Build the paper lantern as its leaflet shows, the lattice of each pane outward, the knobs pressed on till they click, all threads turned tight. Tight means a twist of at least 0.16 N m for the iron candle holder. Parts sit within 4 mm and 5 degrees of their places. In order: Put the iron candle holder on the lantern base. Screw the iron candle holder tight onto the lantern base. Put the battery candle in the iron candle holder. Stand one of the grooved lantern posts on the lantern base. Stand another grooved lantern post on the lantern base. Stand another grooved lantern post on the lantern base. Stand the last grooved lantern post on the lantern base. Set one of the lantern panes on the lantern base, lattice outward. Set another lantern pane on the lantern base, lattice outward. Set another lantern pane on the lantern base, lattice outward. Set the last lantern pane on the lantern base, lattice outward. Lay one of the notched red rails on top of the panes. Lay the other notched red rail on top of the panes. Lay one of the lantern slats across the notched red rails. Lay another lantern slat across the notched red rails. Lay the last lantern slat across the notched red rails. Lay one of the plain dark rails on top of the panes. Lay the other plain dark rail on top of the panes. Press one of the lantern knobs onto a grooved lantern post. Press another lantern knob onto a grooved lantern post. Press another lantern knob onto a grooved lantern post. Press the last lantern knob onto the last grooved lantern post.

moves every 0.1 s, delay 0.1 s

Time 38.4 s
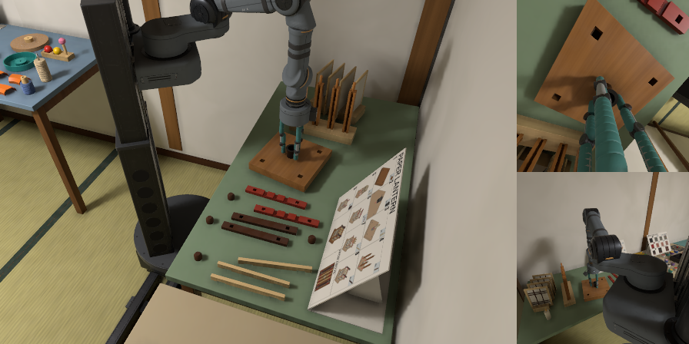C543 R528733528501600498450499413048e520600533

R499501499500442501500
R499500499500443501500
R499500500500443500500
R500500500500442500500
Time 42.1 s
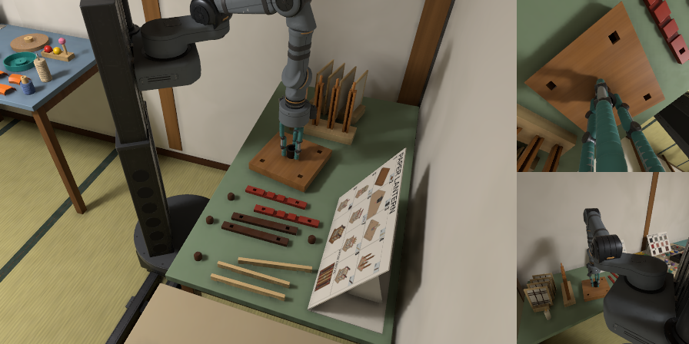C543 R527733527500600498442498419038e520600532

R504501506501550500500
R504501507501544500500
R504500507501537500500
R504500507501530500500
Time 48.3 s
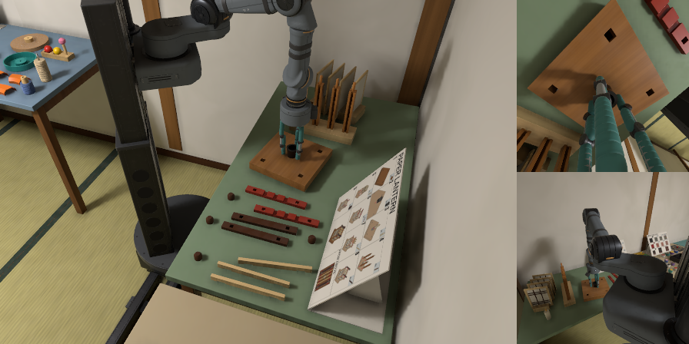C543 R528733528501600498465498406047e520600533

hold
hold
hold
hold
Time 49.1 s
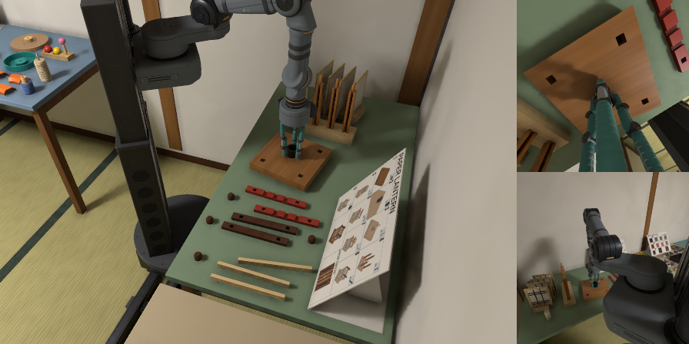C543 R527733527501600498471499404038e520600532

hold
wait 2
R501500503500511500500
R502501503500522500500
R502501504500526500500
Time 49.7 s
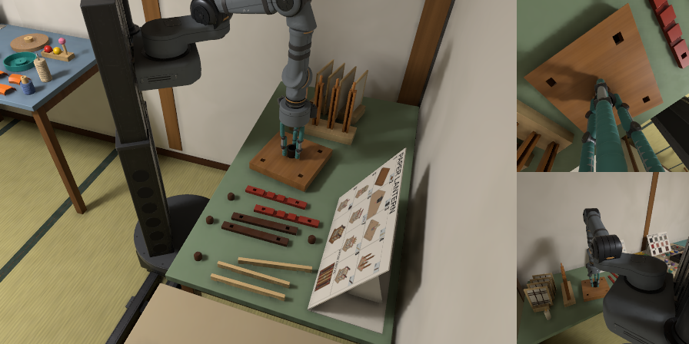C543 R527733527501600498457499410038e521600532

R502501504500526500500
R502501504500526500500
R502501504501526500500
R503501504501526500500
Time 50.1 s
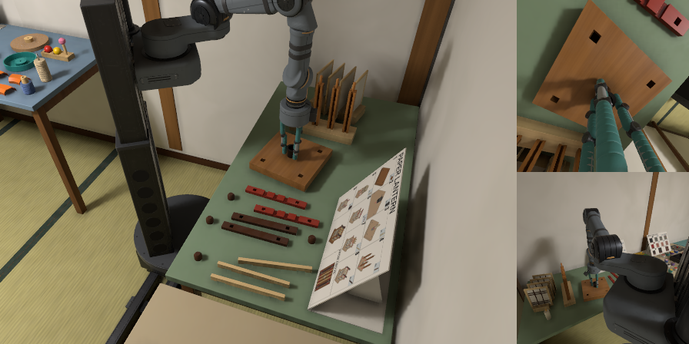C543 R527733527500600498427498432038e521600532

R503501504500527500500
R503501504500526500500
R503501504501526499500
R503501504501526499500
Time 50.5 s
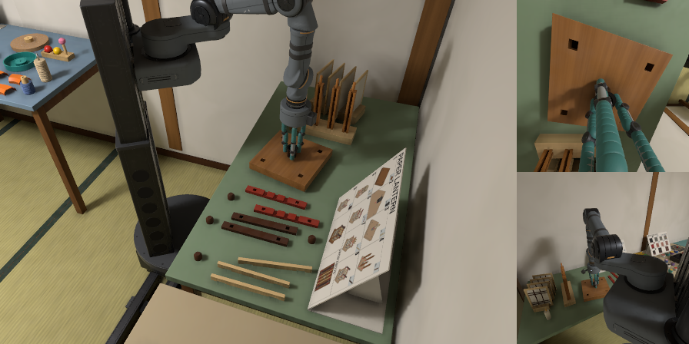C543 R527733527500600498407499464038e521600533

R503501504500526500500
R503501504500527500500
R504501504501527500500
R504501504501526500500
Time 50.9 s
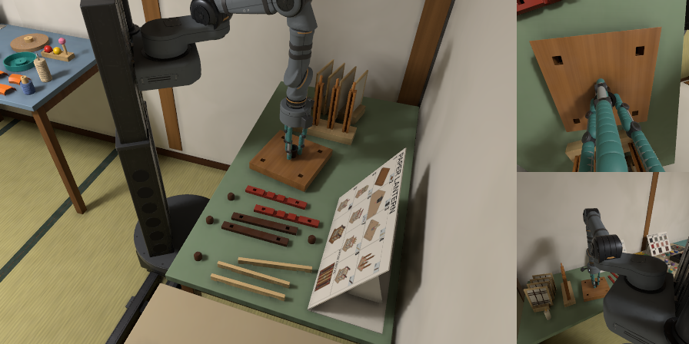C543 R527733527499600498400499501038e521600532

R504501504501526500500
R504501504501526500500
R504501504501526500500
R505501504501526499500
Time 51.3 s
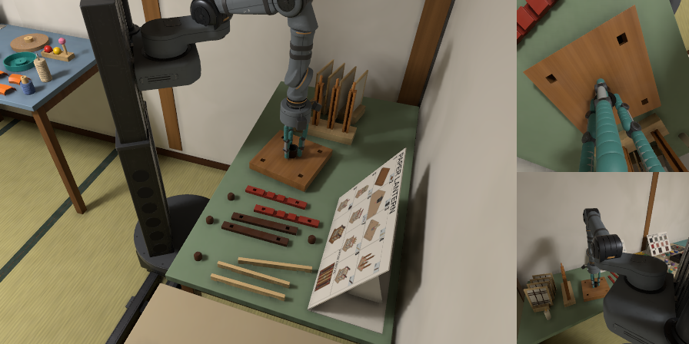C543 R527733527498600499407499537038e522600532

R505501504501527499500
R505501504501527499500
R505501504501526500500
R505500504501526500500
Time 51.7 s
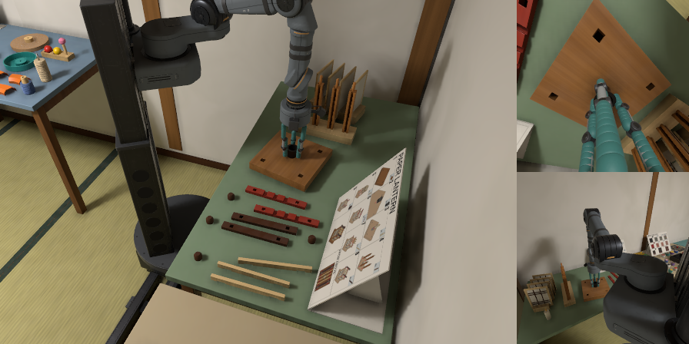C543 R526733527498600499427499569038e522600531

R505500504501526499500
R506500504500527499500
R506500504500527499500
R506500504501527499500
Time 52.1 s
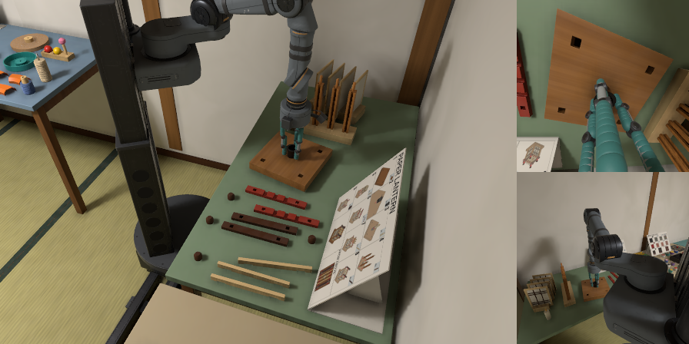C543 R526733527498600500458499591038e521600531

R506500504501526499500
R506500504501526499500
R506500503500527499500
R506500503500527499500
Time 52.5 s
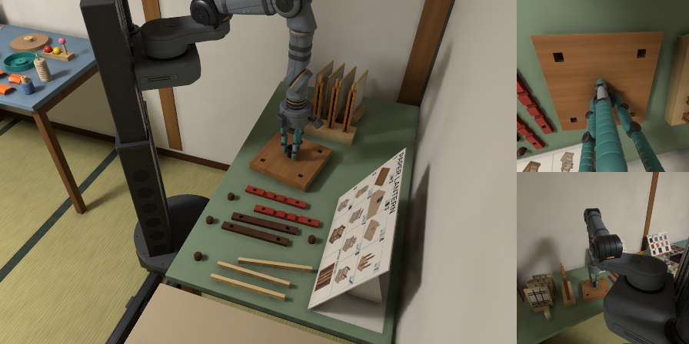C543 R526733527499600501494499600038e520600531

R506500503501526499500
R507500503501526499500
R507500503501525499500
R507500503500516499500
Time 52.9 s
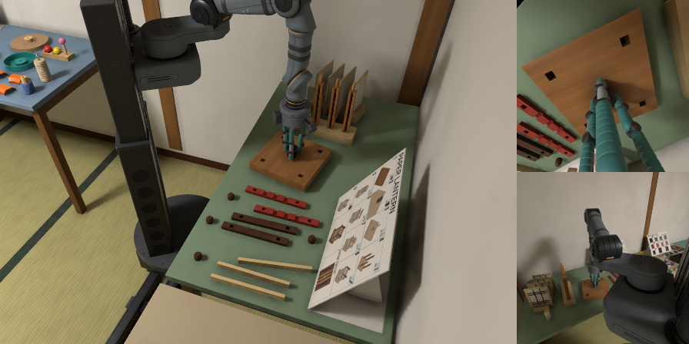C543 R526733527499600501530499595038e520600531

hold
hold
R501501500500500500500
hold
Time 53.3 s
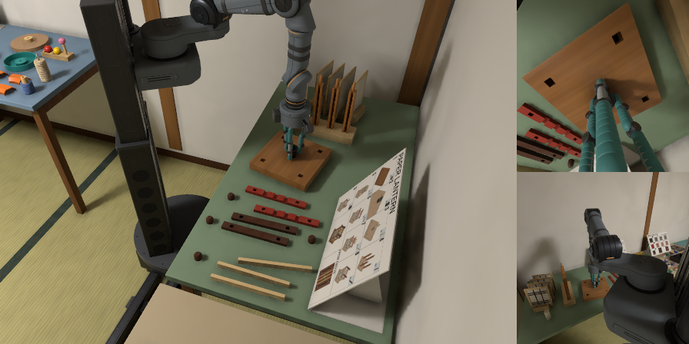C543 R526733527499600501534499594038e520600531

hold
hold
R500500500500500500500
hold
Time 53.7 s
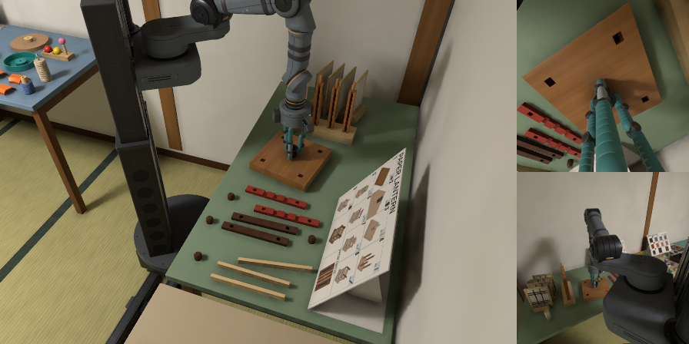C543 R526733527499600501534499594038e520600531

hold
hold
R501500499500500500511
hold
hold
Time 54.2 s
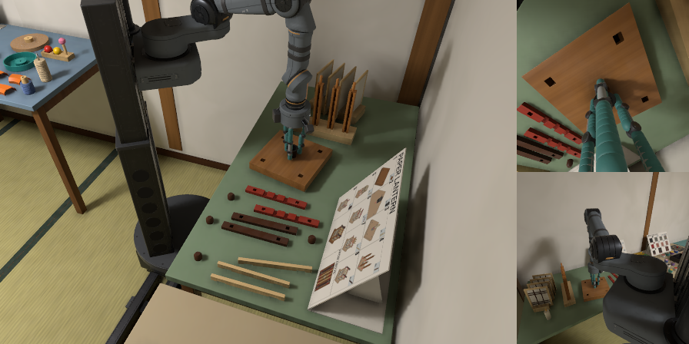C543 R526733527499600501533499594039e520600531

R500500500
hold
R501500502500492500500
R504500503500476500500
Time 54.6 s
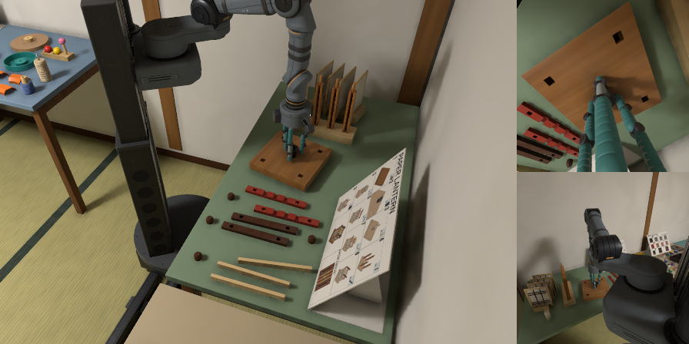C543 R526733527499600501532499595049e520600531

R504500503500459500500
R502500502499449500500
R500500501499444500500
R499500500499443500500
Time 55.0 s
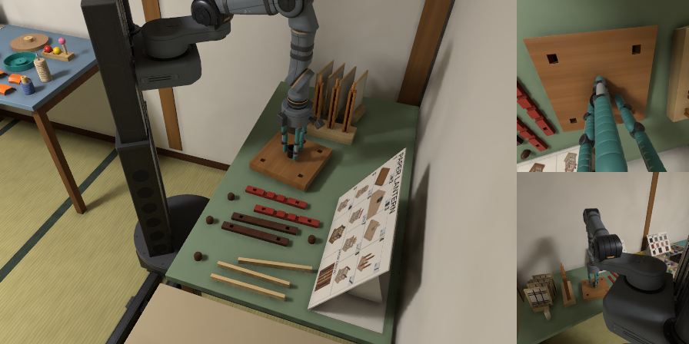C543 R528733528499600500470499595049e522600532

R499500500500443500500
R500500499500443500500
R500500499499443500500
R500500499499443500500
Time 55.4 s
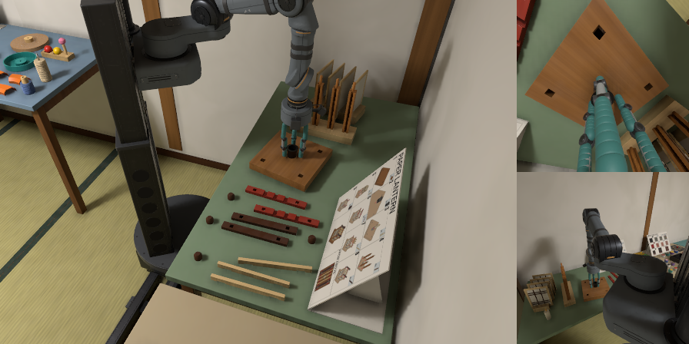C543 R527733528499600499408499540049e522600533

R500500500499443500500
R500500500500443500500
R500500500500443500500
R500500499499443500500
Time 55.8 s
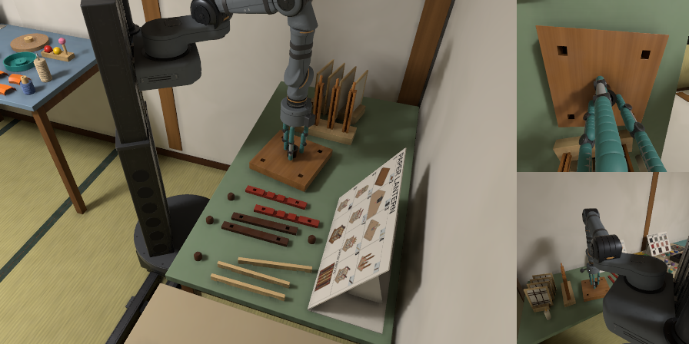C543 R528733528500600498410499456049e521600533

R499500500499447501500
R499500500500453501483
R499500499500468500500
R499500500500486500500
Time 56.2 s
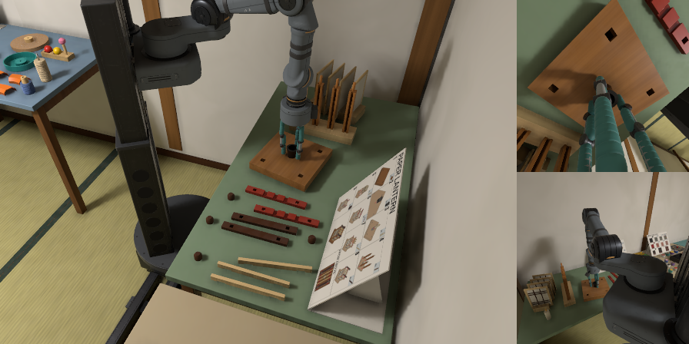C543 R528733528501600498464499407047e521600532

hold
hold
R501500501
hold
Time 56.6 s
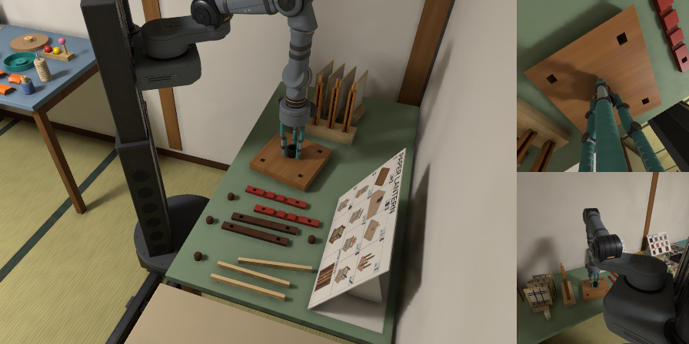C543 R527733527501600498470499405038e521600532

hold
hold
R501500502500501500490
hold
hold
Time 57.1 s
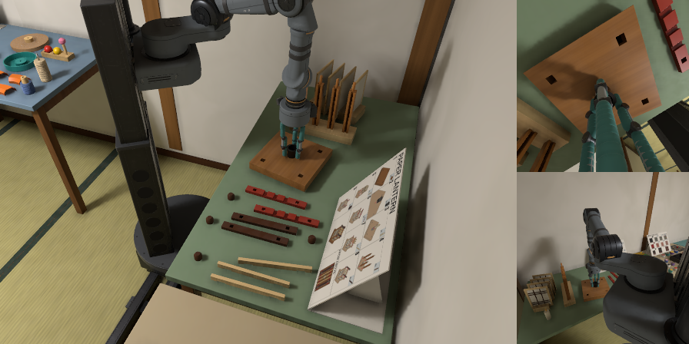C543 R527733527501600498470499405038e521600532

hold
hold
R502500503500511500500
R502501503500522500500
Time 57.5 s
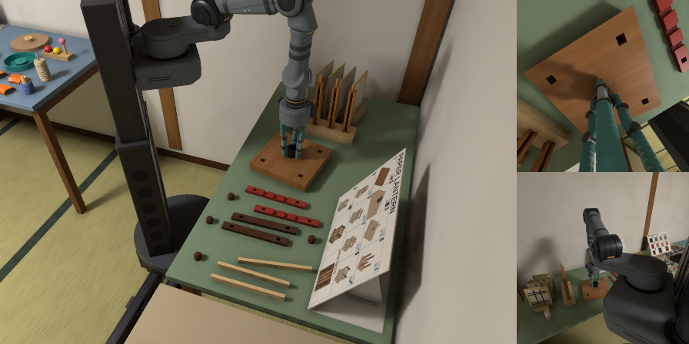C543 R527733527501600498469499405038e521600532

R502501503500526500500
R502501503500526500500
R502501503500526500500
R502501504500526500500
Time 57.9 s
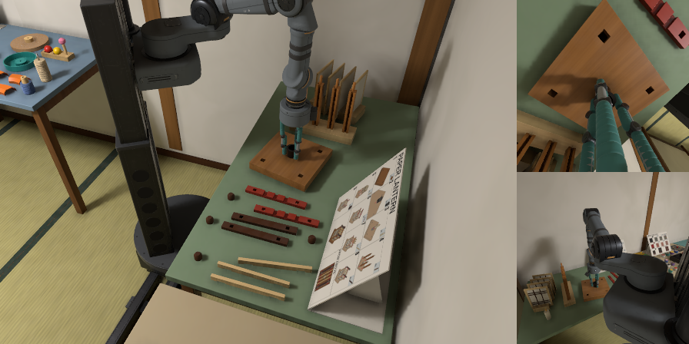C543 R527733527500600498437498422038e522600532

R503501504500526500500
R503501504501527500500
R503500504501527500500
R503500504500526500500
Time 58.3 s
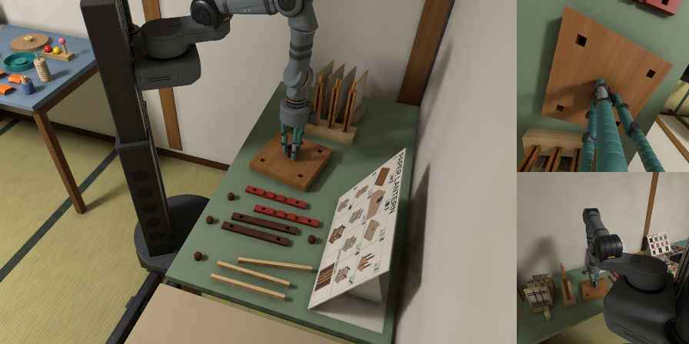C543 R527733527499600498413499451038e522600532

R503500504500526500500
R503500504501526499500
R503500504501526499500
R504500504501527500500
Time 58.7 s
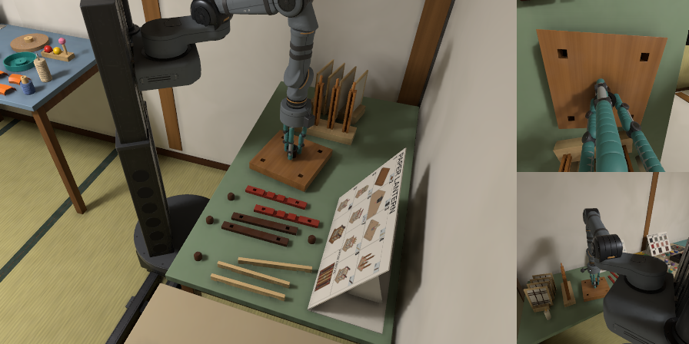C543 R527733527499600498401499486038e521600532

R504500504501527500500
R504500504501526500500
R504500504501526500500
R504500504501526500500
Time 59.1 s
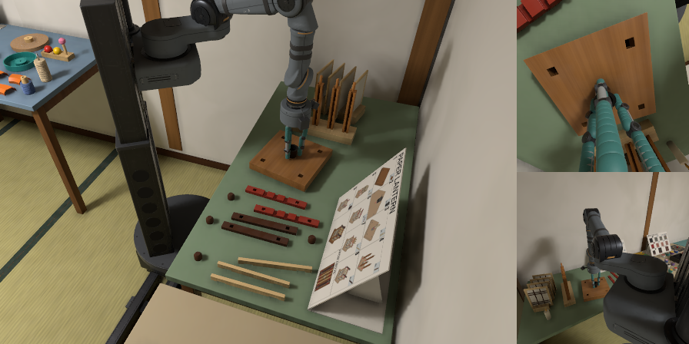C543 R527733527499600499403499523038e522600532

R505500504501526500500
R505500504501527499500
R505500504501527499500
R505500504501526499500
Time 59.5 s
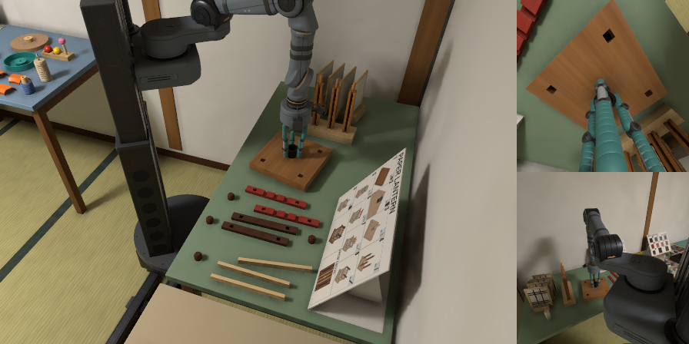C543 R527733527498600499418499557038e521600531

R505500504501526499500
R505500504501527499500
R506500504501527499500
R506500504501526499500
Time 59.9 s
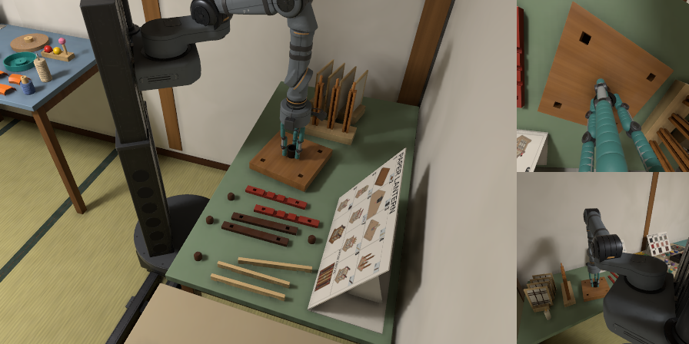C543 R526733527498600500445499583038e521600531

R506500504501526499500
R506500504501527499500
R506500504501527499500
R506500504501526499500
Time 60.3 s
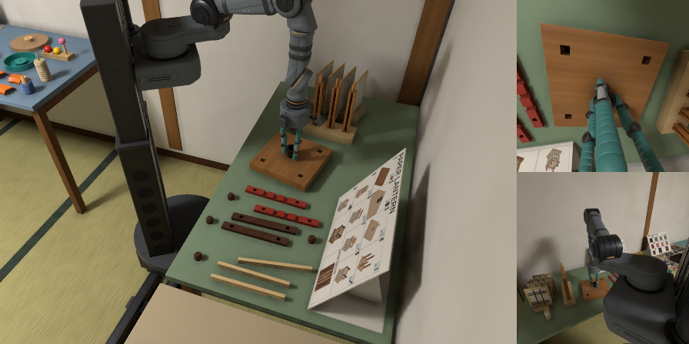C543 R526733527498600500479500598038e521600531

R507500504501526499500
R507500504501527499500
R507500503501527499500
R507500503501525499500
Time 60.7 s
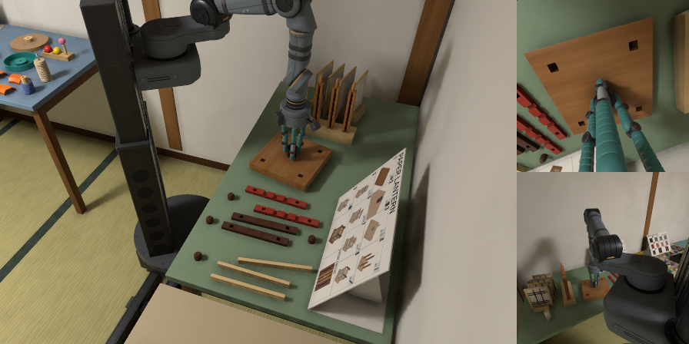C543 R526733527499600500516500599038e521601531

R507500503501516499500
hold
hold
R501501500500500500500
